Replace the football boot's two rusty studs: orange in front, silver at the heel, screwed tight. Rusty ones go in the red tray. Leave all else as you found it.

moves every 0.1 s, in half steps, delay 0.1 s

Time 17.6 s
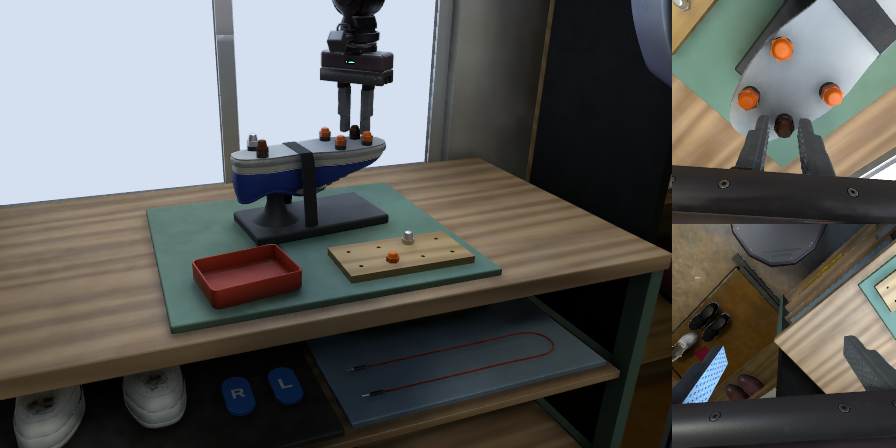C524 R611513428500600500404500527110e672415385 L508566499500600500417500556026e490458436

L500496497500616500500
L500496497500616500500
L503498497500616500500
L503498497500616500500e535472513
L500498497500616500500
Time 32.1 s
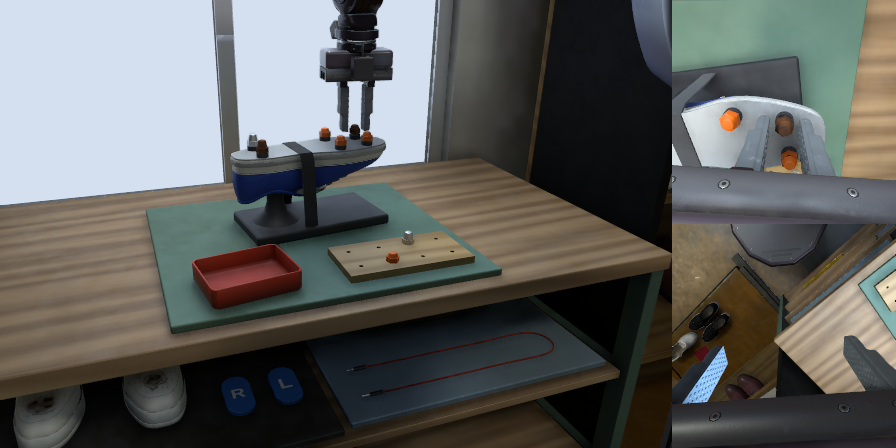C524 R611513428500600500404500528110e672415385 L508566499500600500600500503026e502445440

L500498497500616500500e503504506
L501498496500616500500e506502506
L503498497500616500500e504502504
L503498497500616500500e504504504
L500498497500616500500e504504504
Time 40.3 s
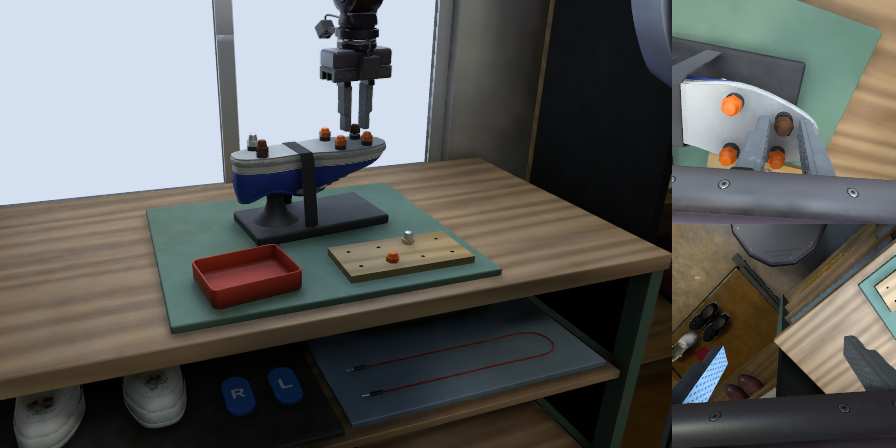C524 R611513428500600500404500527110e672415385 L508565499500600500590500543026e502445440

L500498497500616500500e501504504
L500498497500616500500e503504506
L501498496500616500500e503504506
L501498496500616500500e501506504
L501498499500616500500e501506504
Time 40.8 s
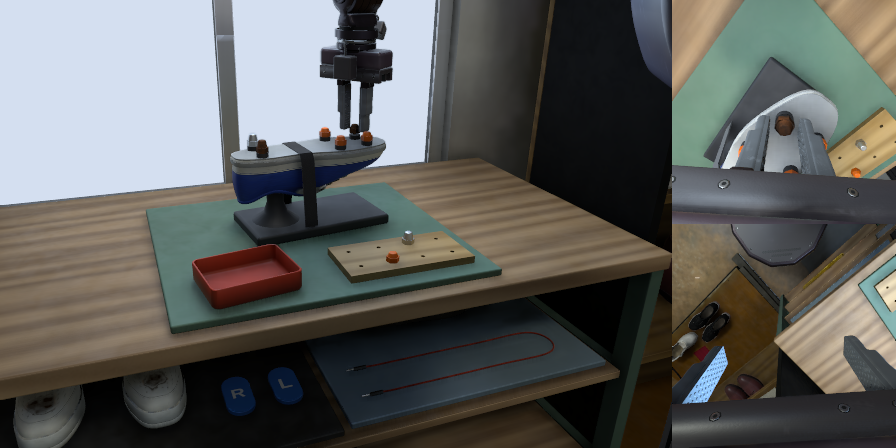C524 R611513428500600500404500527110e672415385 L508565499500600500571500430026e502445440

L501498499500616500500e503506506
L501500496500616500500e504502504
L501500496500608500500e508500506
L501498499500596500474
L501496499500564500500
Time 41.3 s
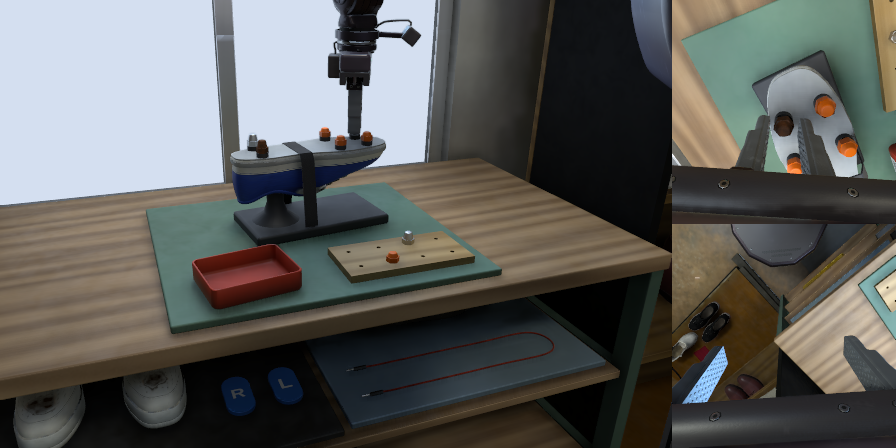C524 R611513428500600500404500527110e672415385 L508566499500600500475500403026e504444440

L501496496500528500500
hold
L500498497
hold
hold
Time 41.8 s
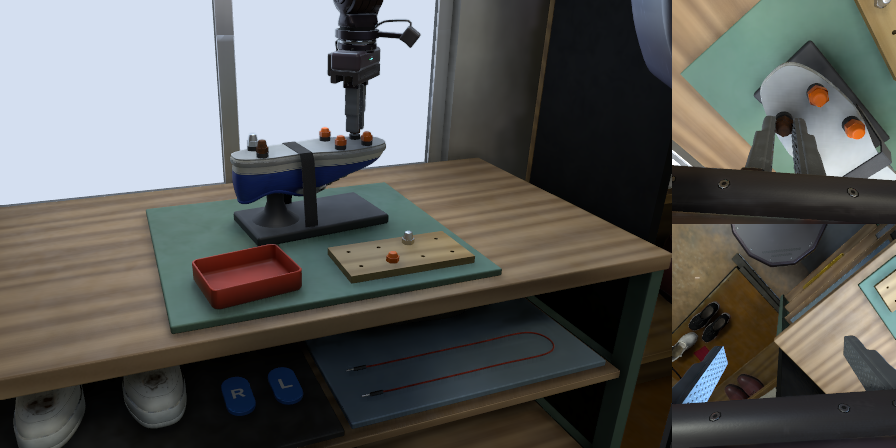C524 R611513428500600500404500528110e672415385 L508566499500600500463500407015e505443441

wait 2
L500498497500458500500
L500498497500414500500
L500498497500394500500
L500498497501388501500
L500498497501384501500
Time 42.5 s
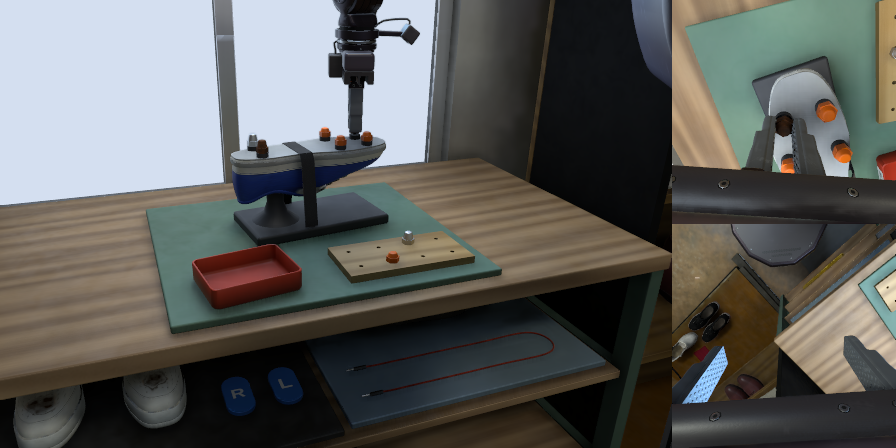C524 R611513428500600500404500528110e672415385 L508566499500600499527499404015e499448439

L500498497500384500500e470536495
L500498497500384500500
L500498497501384501500
L500498497501384501500
L500498497500384500500
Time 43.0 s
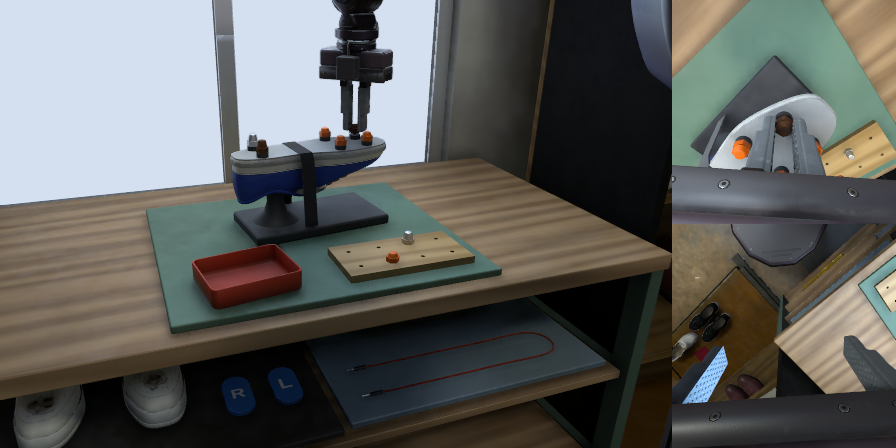C524 R611513428500600500404500528110e672415385 L508565499500600500598500482015e491456436

L500498497500384500500
L500500497501384501500
L500500497501384501500
L500500497500384500500
L500500497500382500500
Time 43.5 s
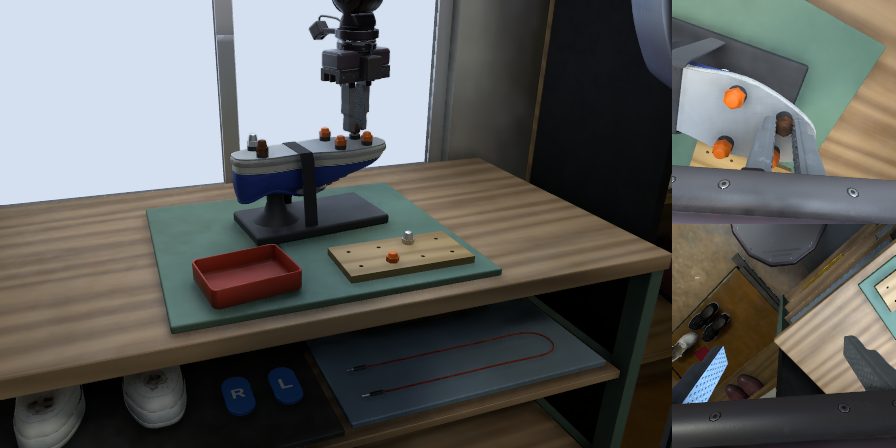C524 R611513428500600500404500528110e672415385 L508565499500600501560499580015e487461435

L500500497499384501500e504504507
L500500497500384500500e508496509
L500498497500384500500
L500498497500384500500e506500506
L500498497500384500500
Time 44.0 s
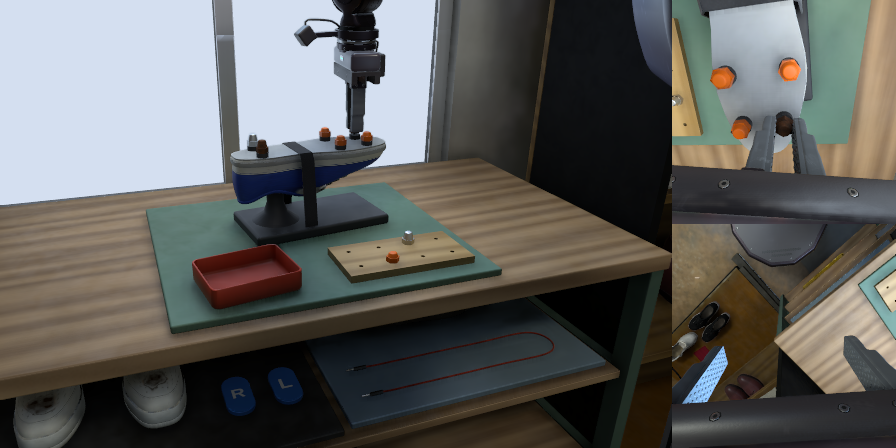C524 R611513428500600500404500528110e672415385 L508565499500600500454500589015e487462435

L500496497499384501500e507498507
L500496497500384500500
L501496499501390501500e507498507
L501494499500404500500
L500494497500444500500
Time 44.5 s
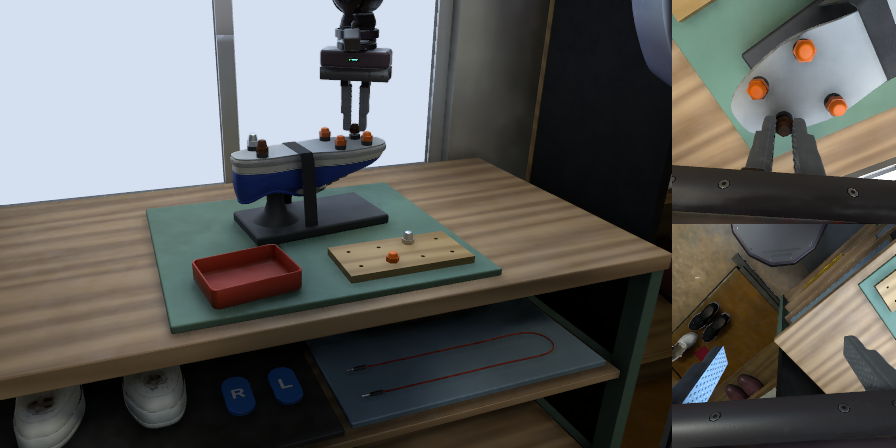C524 R611513428500600500404500528110e672415385 L508565499500600500400500502015e487463435

L500494497500480500500
hold
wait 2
L501492499
hold
hold
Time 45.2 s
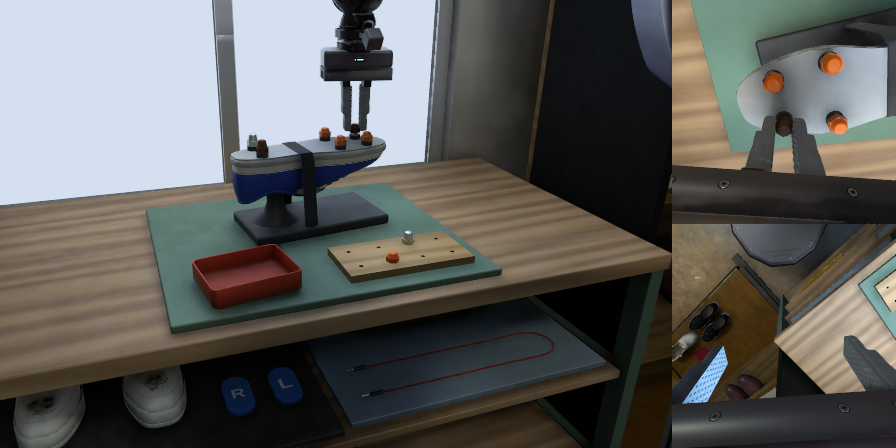C524 R611513428500600500404500527110e672415385 L508565499500600500401500484015e486463435

L501498496500500500500
hold
hold
hold
L500498497500500500500
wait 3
L500498497500500500511
hold
hold
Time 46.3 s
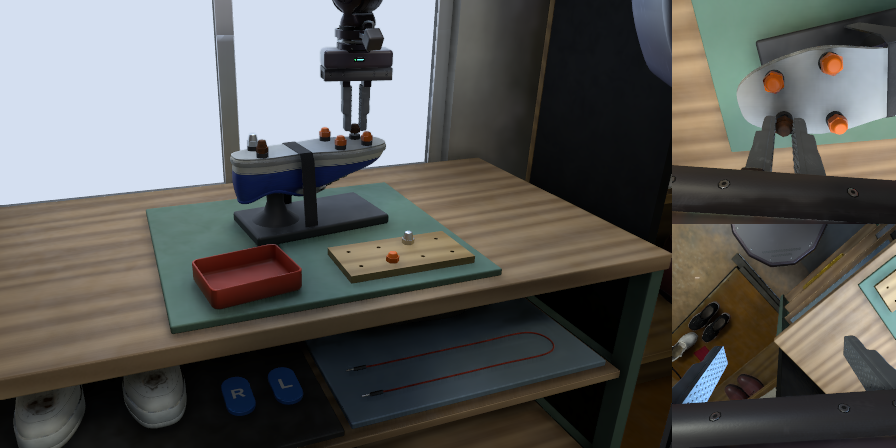C524 R611513428500600500404500528110e672415385 L508565499500600500401500484015e487463435

hold
hold
hold
L503496497501512501500
L503494497501548501500e517474509
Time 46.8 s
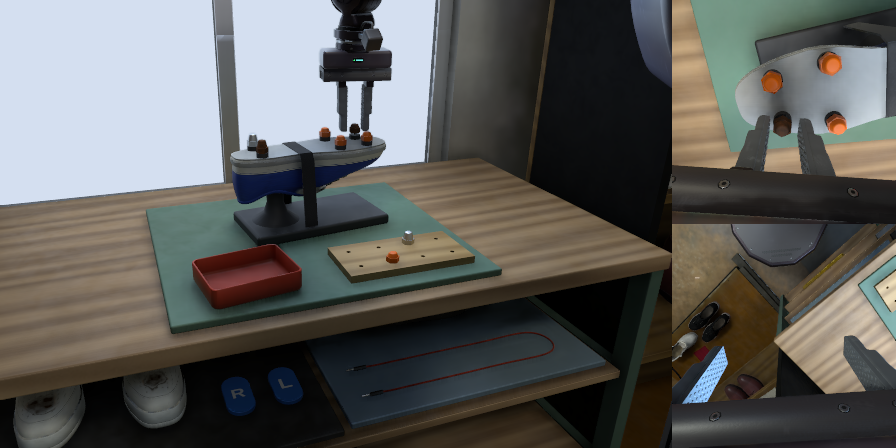C524 R611513428500600500404500527110e672415385 L508565499500600500401500485026e487463435

L503492497500584500500
L501492499500604500500
L500498497500612500500
L500498497500616500500
L500498497500616500500
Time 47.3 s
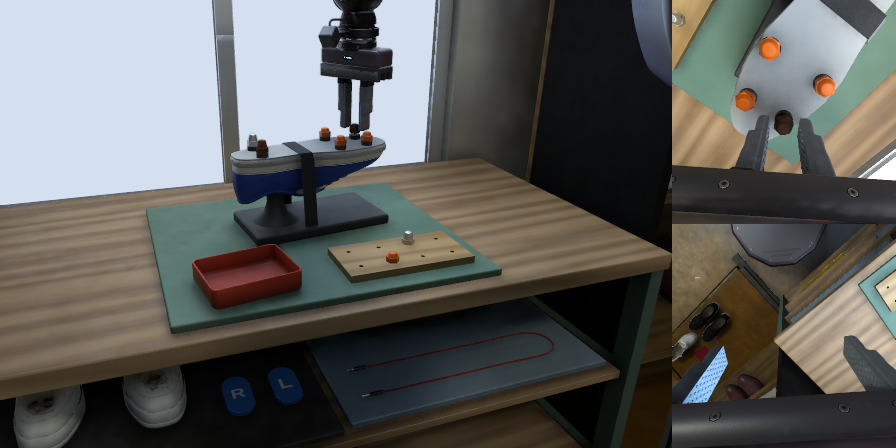C524 R611513428500600500404500528110e672415385 L508565499500600500433500574026e491455436

L503498497500616500500
L503498497500616500500
L501498496500616500500e520484509
L501498496500616500500
L500498497501616499500
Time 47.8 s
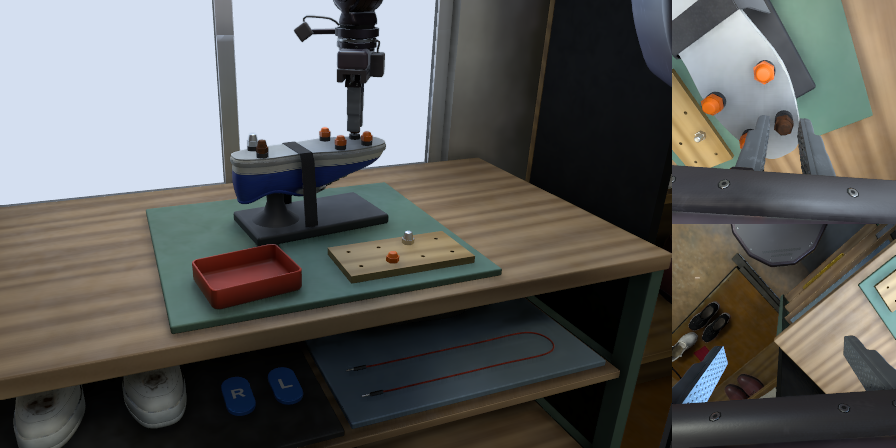C524 R611513428500600500404500528110e672415385 L508565499500600499537501593026e497449438

L501498499501616499500
L501498499501616501500
L500498497501616501500e520490509
L501498496500616500500e503502503
L501498496500616500500e501506504
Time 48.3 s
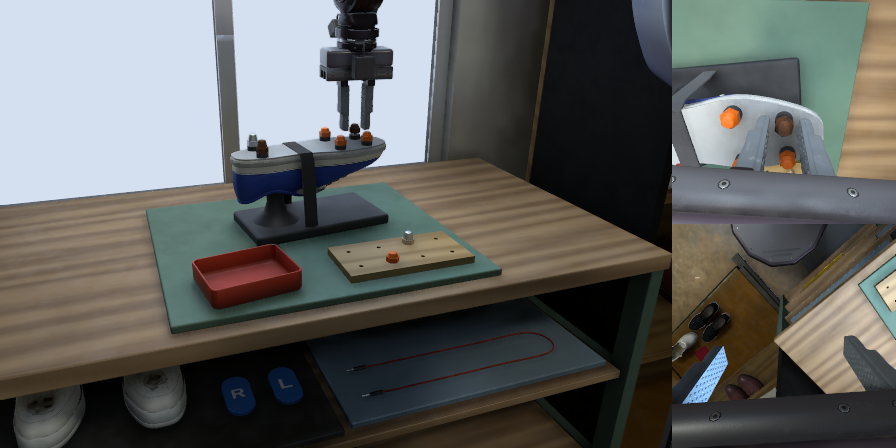C524 R611513428500600500404500528110e672415385 L508565499500600500598500518026e502444440

L500498497500616500500e499506504
L501498499500616500500e499508504
L503498497500616500500e501506504
L501498496500616500500e504504504
L500498497500616500500e506502506
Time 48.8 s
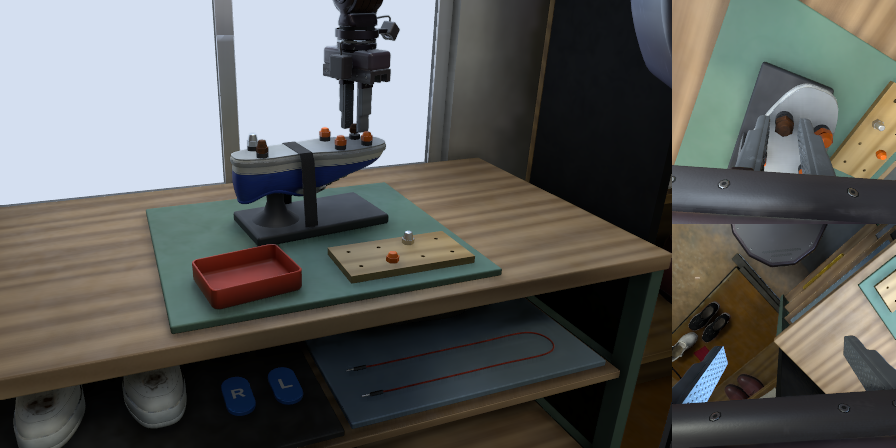C524 R611513428500600500404500527110e672415385 L508565499500600500559500420026e502445440

L500498497500614500500e503504506
L501498499500606500500e506502506
L503500497500590500474e506504506
L501498496500556500500
L501498496500522500500
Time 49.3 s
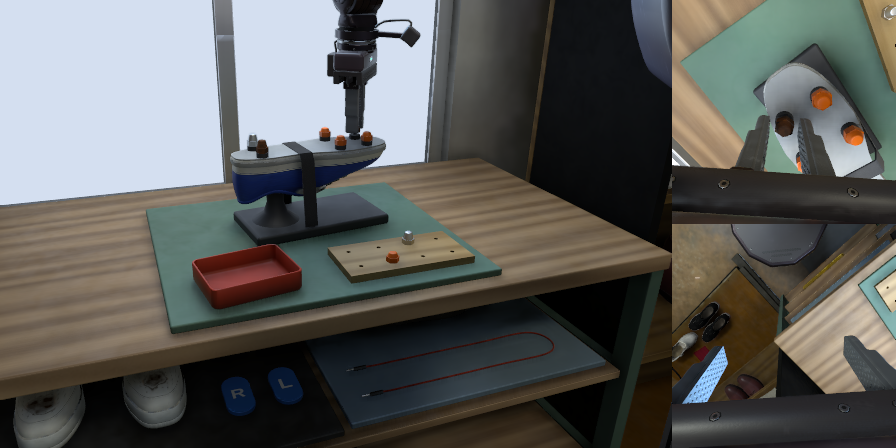C524 R611513428500600500404500527110e672415385 L508566499500600500466500406026e502445440

L501496499500506500500
hold
L500498497
hold
hold
hold
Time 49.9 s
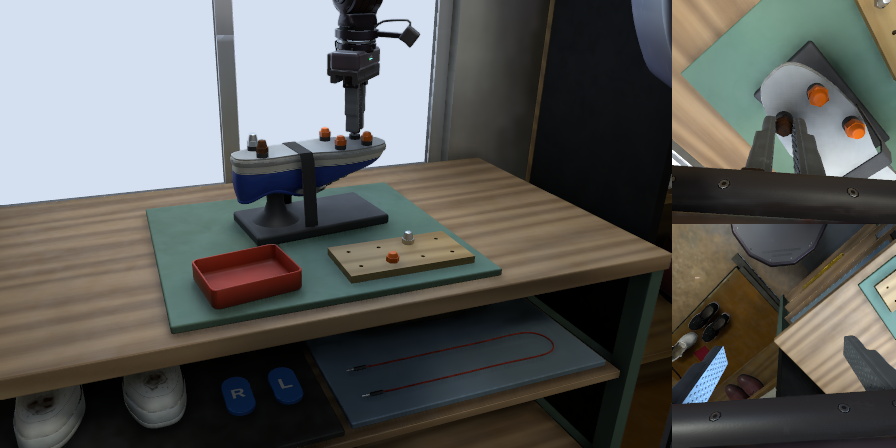C524 R611513428500600500404500528110e672415385 L508566499500600500463500407015e503445440

L500498497500458500500
L500498497500414500500
L500498497500394500500
L501498499500388500500
L501498499500384500500
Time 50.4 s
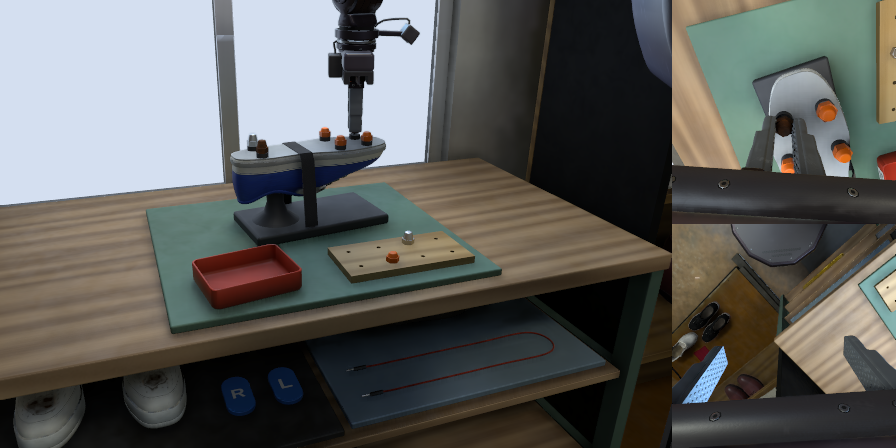C524 R611513428500600500404500528110e672415385 L508565499500600500527500404015e497449438

L501498499500384500500e475534497
L501498499501384501500
L501498499501384501500
L501498499500384500500
L501498499500384500500
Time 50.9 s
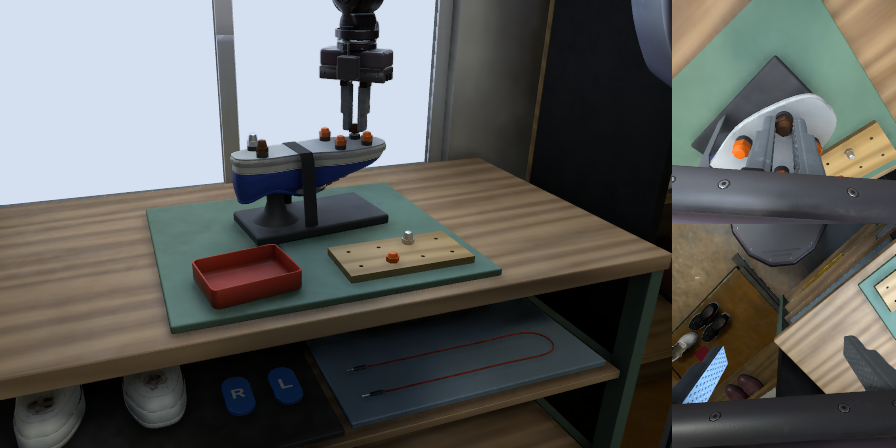C524 R611513428500600500404500527110e672415385 L508565499500600500596500471015e491455437

L501498499500384500500
L501498499500384500500
L500498497501384501500
L500498497501384501500
L500498497500384500500e500508503
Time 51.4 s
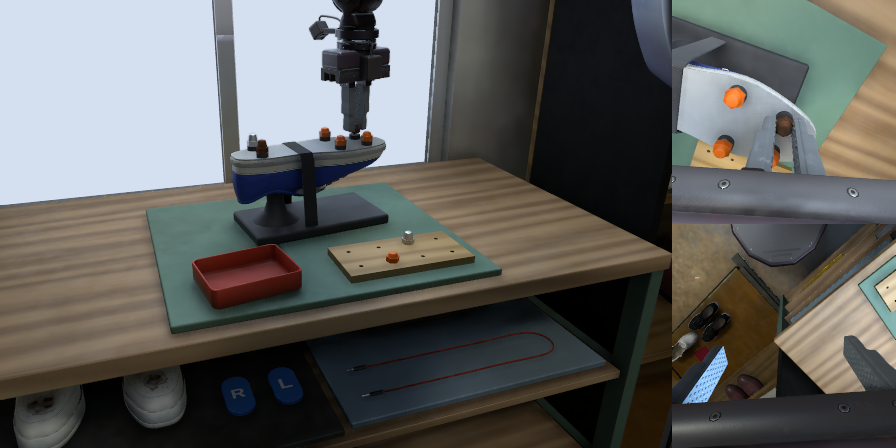C524 R611513428500600500404500528110e672415385 L508565499500600500568500573015e488461435

L500498497500384500500e506498506
L501498499501382501500e506498506
L501498499501382501500e506498506
L501498496500384500500
L501496496500384500500e504500504
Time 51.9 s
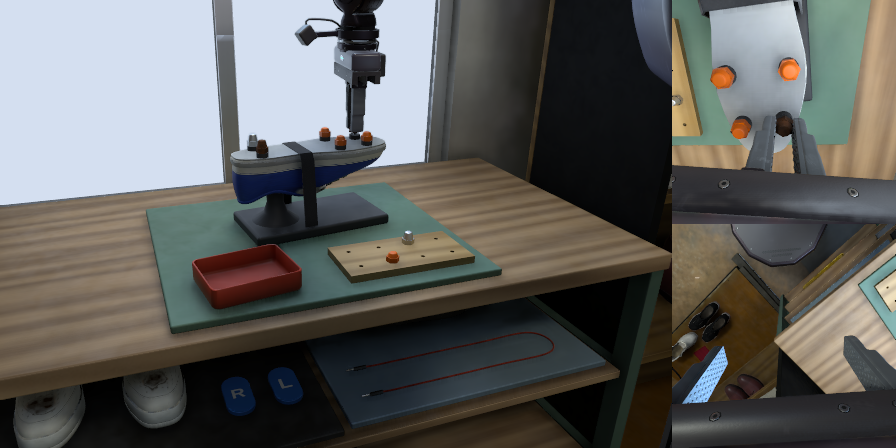C524 R611513428500600500404500527110e672414385 L508565499500600500454500589015e487462435

L500496497500384500500e507494504
L501496499500386500500
L501496496500392500500e503500503
L501496496500404500500e506496506
L501496499500442500500
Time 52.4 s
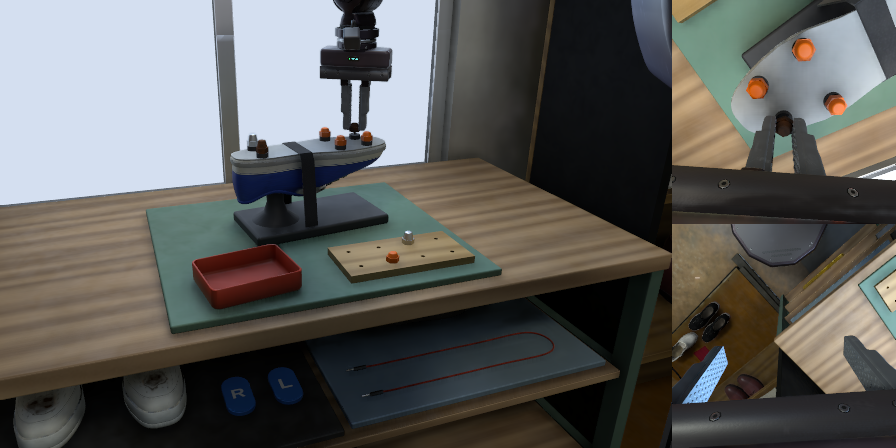C524 R611513428500600500404500527110e672415385 L508565499500600500401500511015e487462435

L500498497501480501500
L501498496
hold
L500496497
L500484497
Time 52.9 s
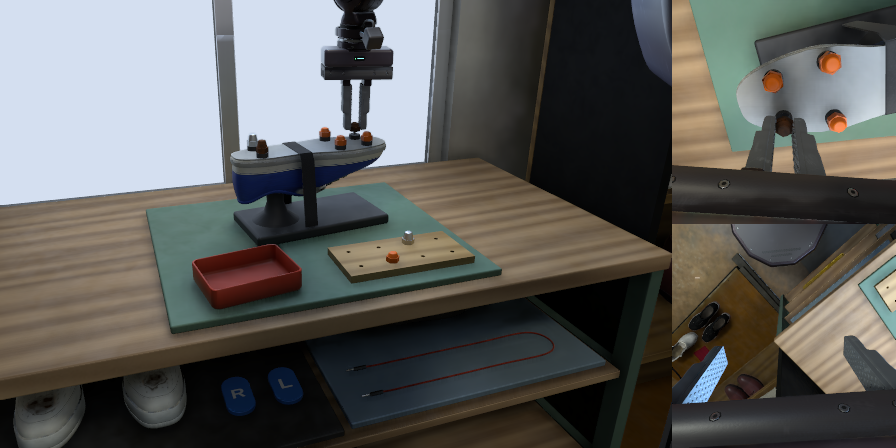C524 R611513428500600500404500527110e672414385 L508565499499600500401499485015e487462435

L500470494500502500500
L495456480500504500500
L484448460500506500500
L469462433500508500500
L459484417500510500500
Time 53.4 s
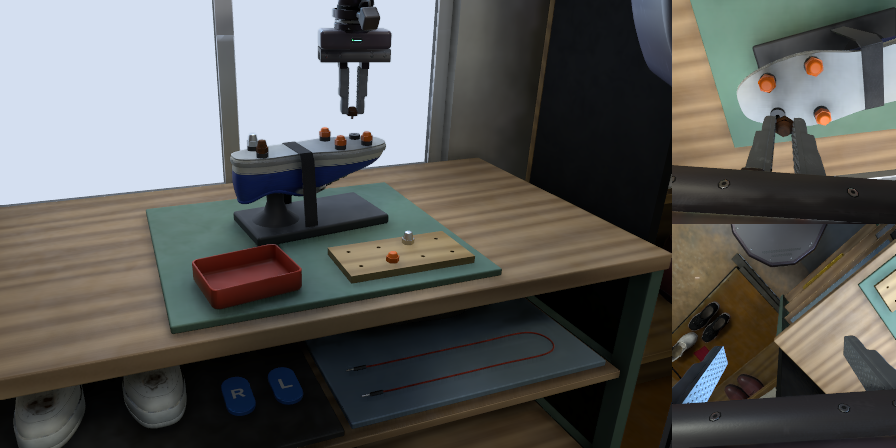C524 R611513428500600500404500527110e672414385 L505555494500600501401500489015e479463424

L470498434499508499500
L485502462497504500500
L489500477497502503500e495508489
L493500479500502503500e495508486
L495500477501504501500e492502480
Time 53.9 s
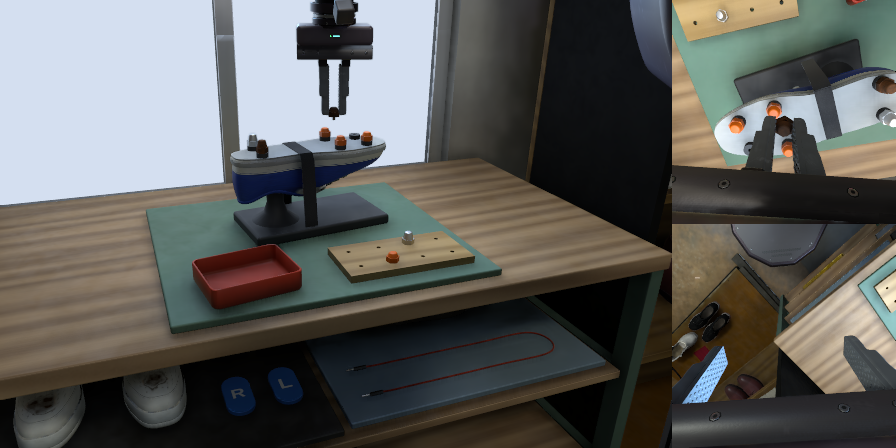C524 R611513428500600500404500528110e672415385 L499555481500600500400500494015e472474414

L492500474500504500500e495488483
L488498473e495476480
L488500473500502500500
L489502471
L478514449500506500500e512420472
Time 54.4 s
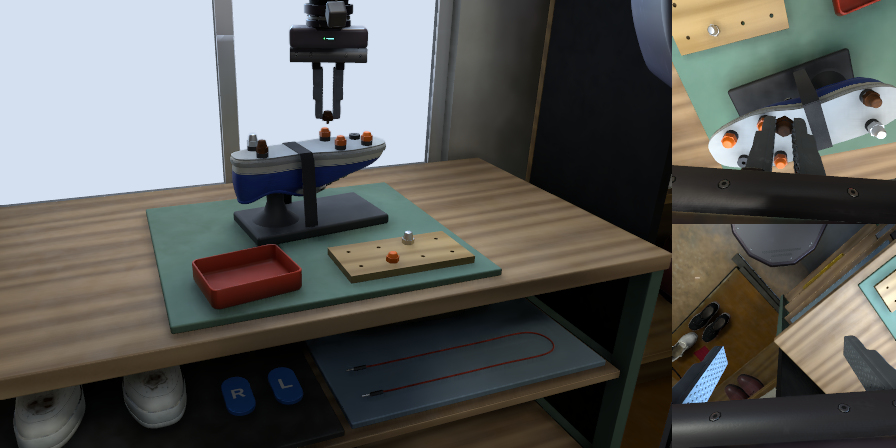C524 R611513428500600500404500528110e672415385 L497555476500600500400500497015e471468410

L465526423500510500500e515404452
L459536411501510499500e515428452
L461546413501510499500
L461554416500508500500
L462558420499508501500
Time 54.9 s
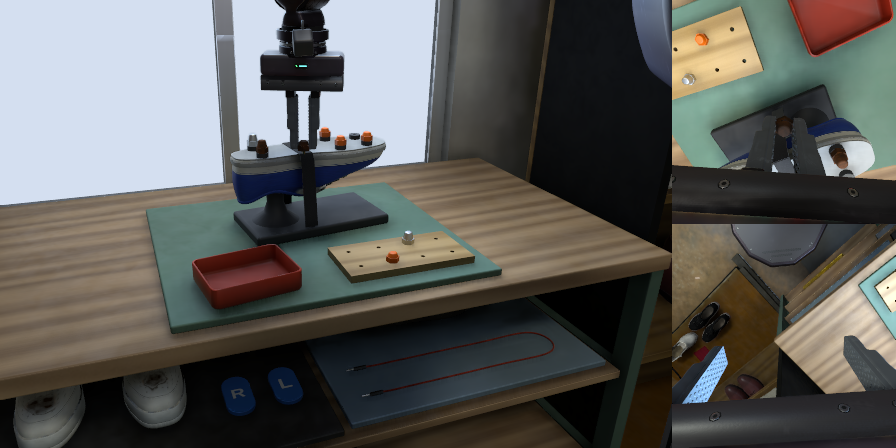C524 R611513428500600500404500528110e672415385 L488564457500600500400500505015e474449398

L463558421499510501500
L465556423500510500500
L470556432500508500500
L474556444500506500500
L485548464
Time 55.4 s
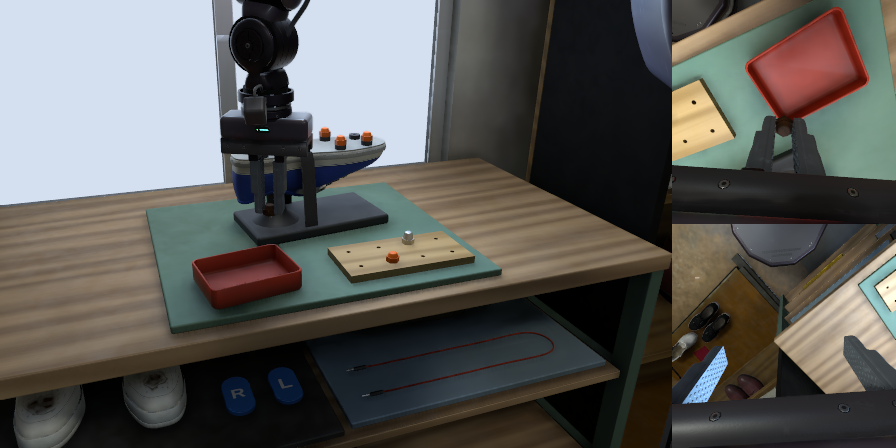C524 R611513428500600500404500528110e672415385 L477580437500600500401500513015e475447396

L493532484
L500516494
hold
hold
hold
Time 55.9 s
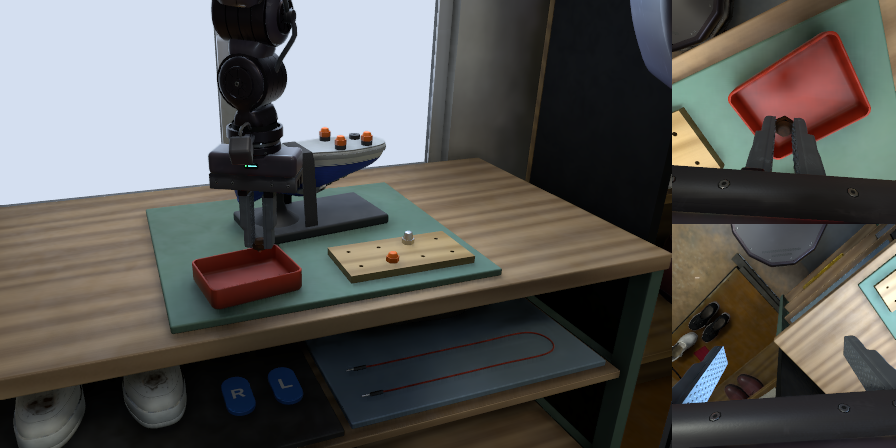C524 R611513428500600500404500527110e672415385 L475588432500600500401500514015e473451398

L501504499
L501512499
L504526499
L503534500
L503532500
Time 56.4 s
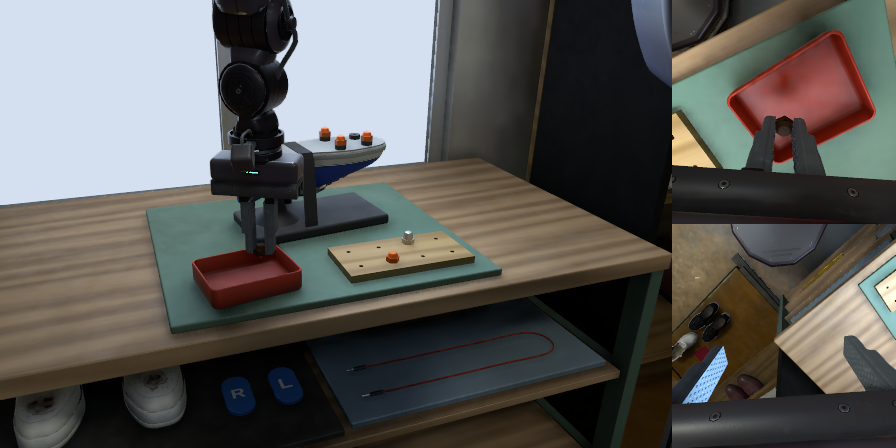C524 R611513428500600500404500527110e672415385 L476593432500600500401500514015e472456400

L503524497
L503516497
L503512497501500501511
hold
hold
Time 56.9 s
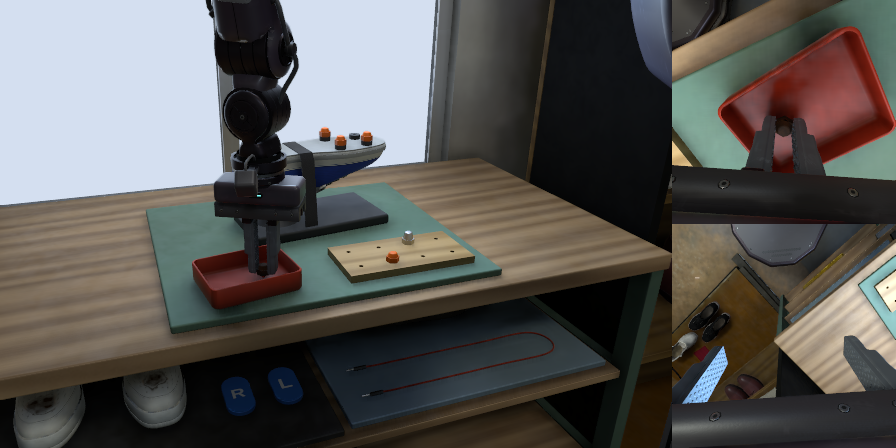C524 R611513428500600500404500528110e672415385 L476599432500600500401500514015e471460402

hold
hold
hold
hold
hold
L501490499
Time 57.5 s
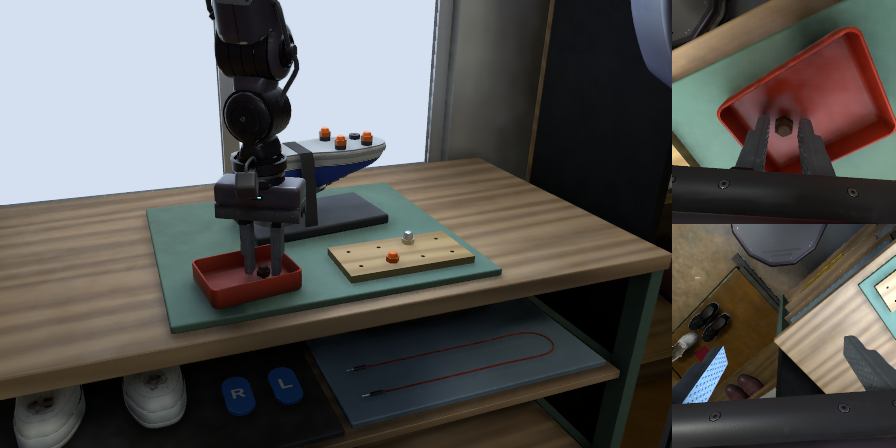C524 R611513428500600500404500527110e672415385 L476599432500600500401500514026e471460402

L501478499
L501458499
L506444497500502500500
L527444502500506500500
L551452509500510500500
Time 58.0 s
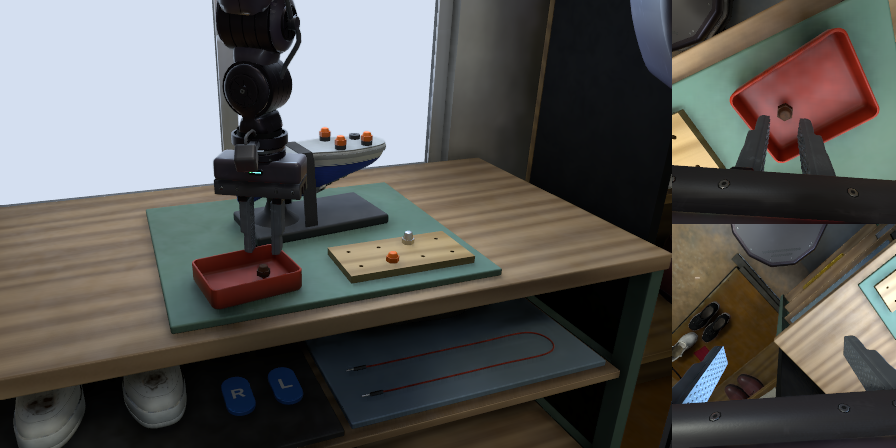C524 R611513428500600500404500528110e672415385 L478588433500600500401500516026e473451398

L572472514500514500500
L587492519500518500503
L594500520500520500500
L593500519500520500500
L592498517500518500500
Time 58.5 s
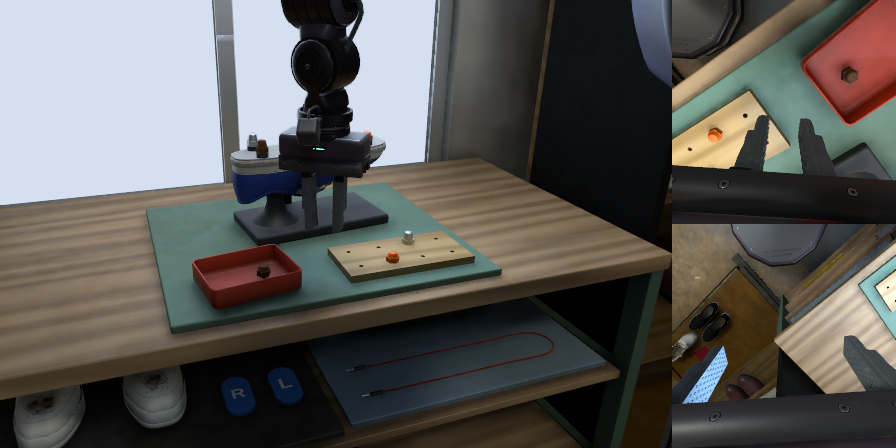C524 R611513428500600500404500528110e672415385 L502584438500600500406500533029e472457401

L592500517500518500500
L579504516500516500500
L562510513500512500500
L539514506500508500500
L518514502
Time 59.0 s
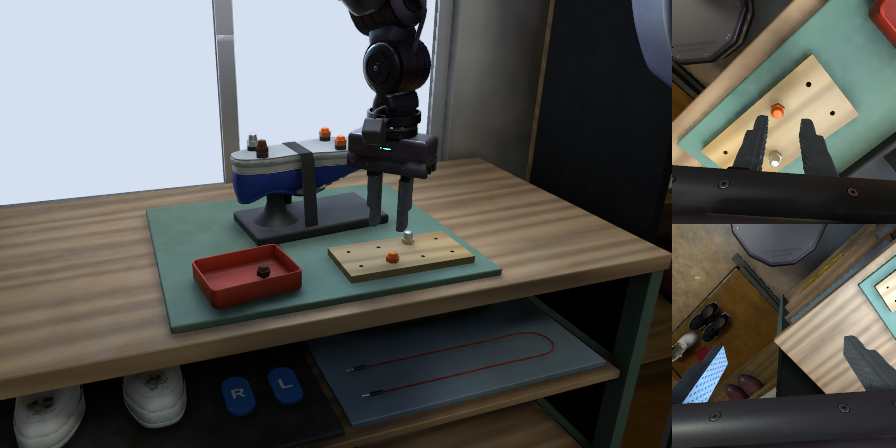C524 R611513428500600500404500528110e672415385 L520586442500600500410500544029e470472408

L507508499
L503502497
hold
hold
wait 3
L501500499
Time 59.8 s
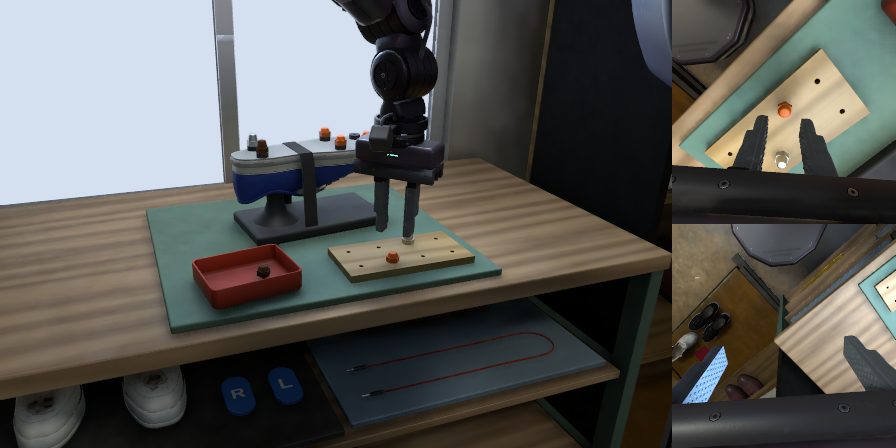C524 R611513428500600500404500528110e672415385 L521588443500600500411500545029e470477409

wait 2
L500498497
hold
L500502497
L500510497
L501520499500498500500
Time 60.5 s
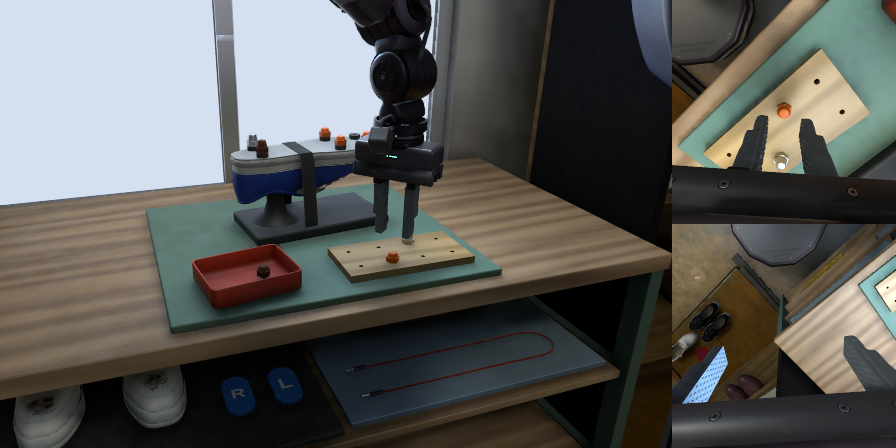C524 R611513428500600500404500527110e672415385 L521589443500600500411500545029e470477409

L500530497500496500500
L500532497500496500500
L500526497
L500520497
L500516497
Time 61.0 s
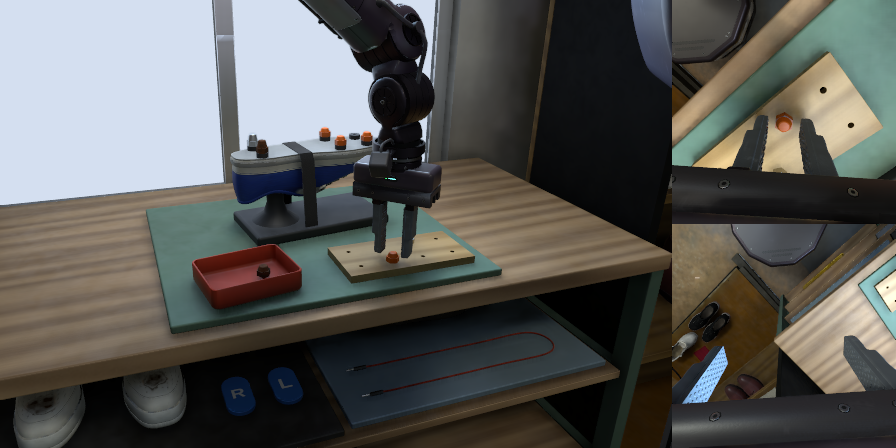C524 R611513428500600500404500527110e672415385 L521597443500600500410500543029e470483411

L501508499
L501502499
hold
hold
L500498497500500500471
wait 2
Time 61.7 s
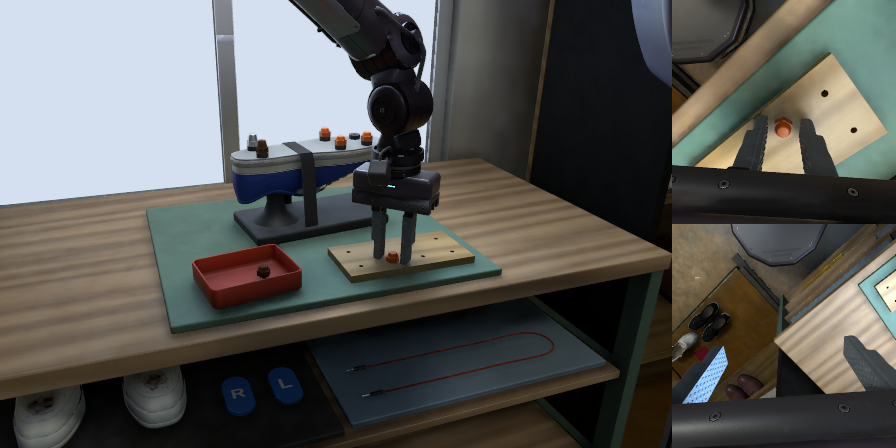C524 R611513428500600500404500528110e672415385 L521598443500600500410500543026e470484411

hold
hold
hold
hold
hold
L503498497
hold
L501498499
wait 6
L500490497
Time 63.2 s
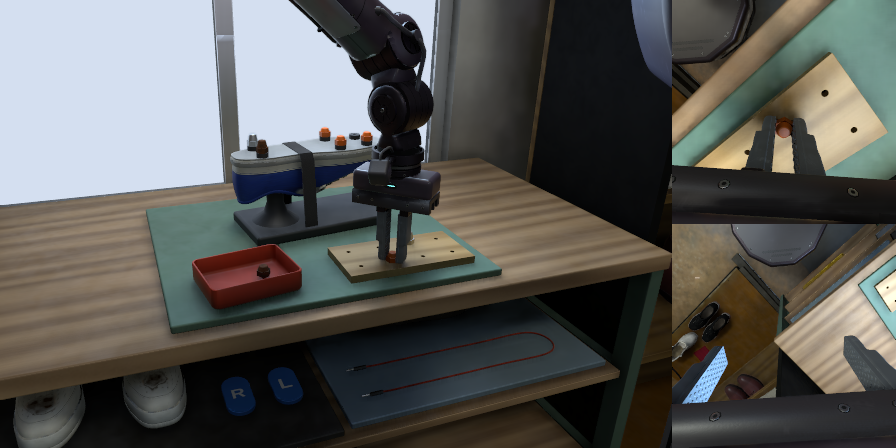C524 R611513428500600500404500527110e672415385 L521598443500600500410500543015e470484411

L500480497e499486499
Re497498506 L503462497e503456511
L501446501e508434517
L501424513500496500500e515410524
L501410533500492500500e517412517
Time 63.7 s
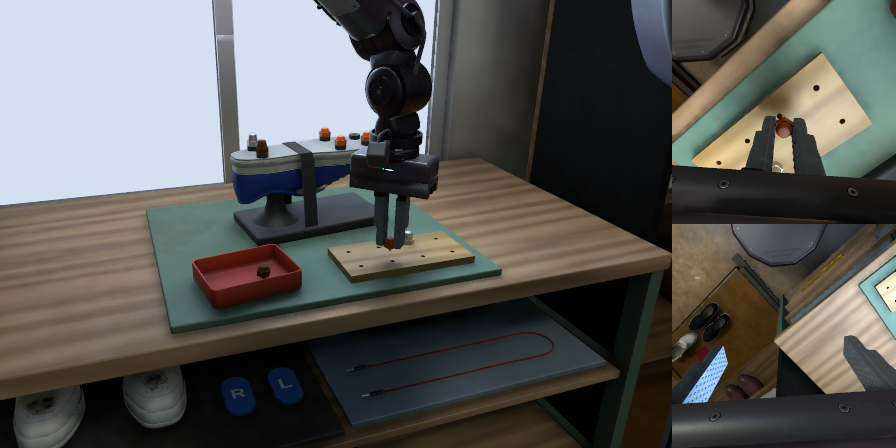C524 R611513428500600500404500527110e672415385 L520588444500600500409500541015e472471413

L493422551500486500500
L487432565500480500500
L482434570500478500500e501496501
L482436570500476500500e504492507
L484438570500478500500e508494517
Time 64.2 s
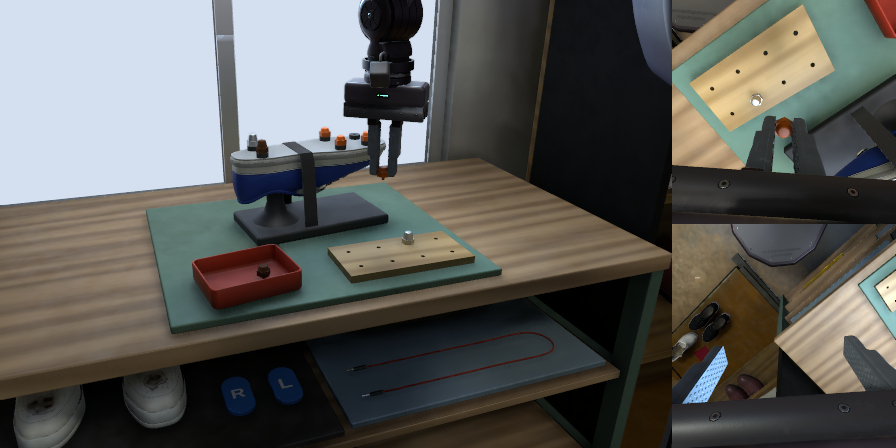C524 R611513428500600500404500528110e672415385 L517570460500600500403500526015e473463413

L484438570500478500500e512486521
L483442575501476501500e523470533
L481450579501476501500e536458543
L483466583500474500500
L483480586501474499500
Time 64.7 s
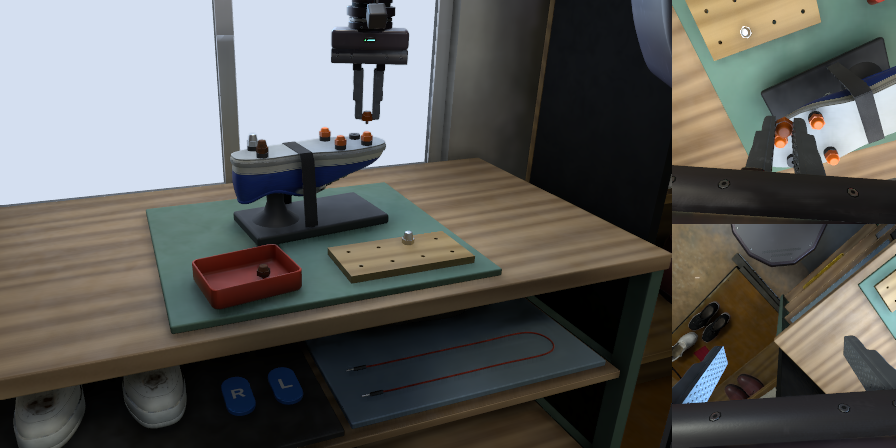C524 R611513428500600500404500527110e672415385 L511555484500600499400500500015e481455424

L484496579503476500500
L487508562501480501500
L492514535501488501500
L497512514
L499506501
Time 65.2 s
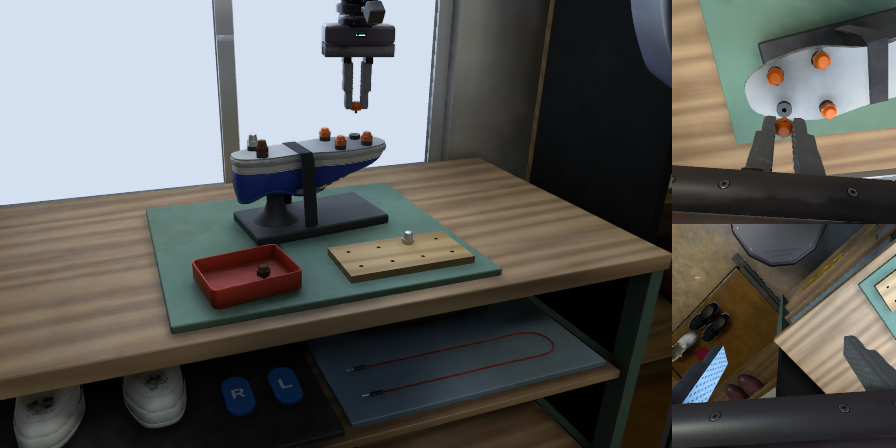C524 R611513429500600500404500528110e672415385 L508557499500600500401500485015e490453434

hold
hold
hold
L500506497
L500516497
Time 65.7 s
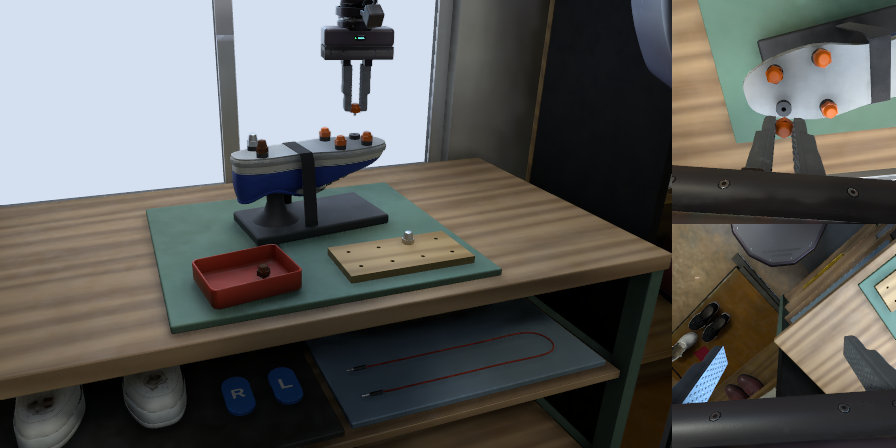C524 R611513428500600500404500528110e672415385 L508558499500600500401500485015e490454434

L501526496
L501530496
L501526496
L501516499
L501508499
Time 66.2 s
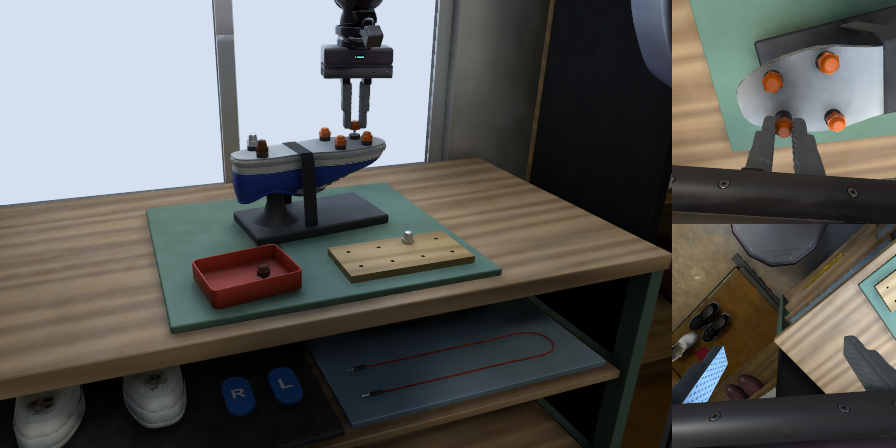C524 R611513428500600500404500528110e672415385 L508565499500600500401499485015e490456436

L499506499
hold
hold
hold
L500502497500542500500
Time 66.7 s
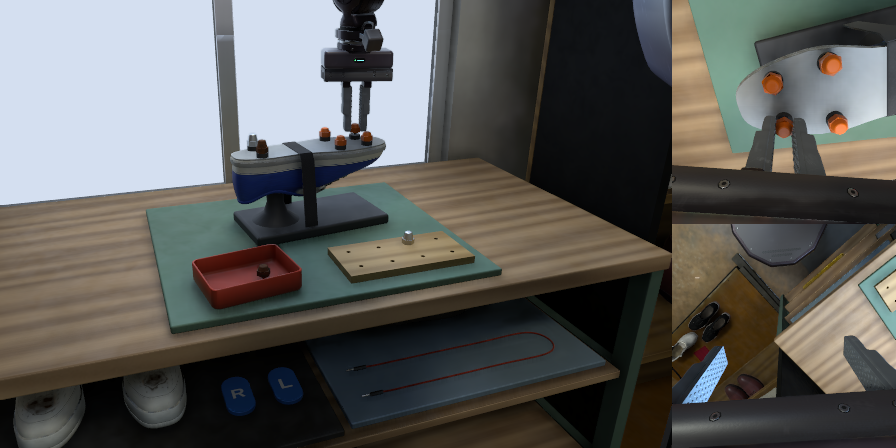C524 R611513428500600500404500528110e672415385 L508566499500600500401500485015e491457437

L500502497500586500500
L500502497500606500500
L500502497500614500500
L500502497500616500500
L500502497500618500500
